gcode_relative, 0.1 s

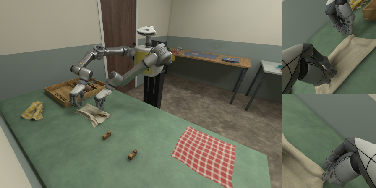R 858 -29 879, 10 3 -99, 97 21 10, 6, tips 17 39 135, 25 61 135, 6 62 135, -11 62 131. L 771 108 872, 5 -1 -100, -98 20 -5, 0, tips 20 -57 131, 28 -60 137, 6 -48 133, -12 -55 131. Base. Camera 1195 767 1410, -70 -52 -50, -61 79 3

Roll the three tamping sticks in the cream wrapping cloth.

T1 G91 G1 X0.0 Y0.0 Z0.0 A0.0 B0.0 C0.0 S15.0
T1 M100 (thumb) -0.2 -3.1 0.1
T1 M100 (index) -0.2 3.4 0.1
T1 M100 (middle) 0.0 4.2 0.1
T1 M100 (ring) 0.0 4.2 0.0
T2 G91 G1 X-2.0 Y-0.4 Z-5.2
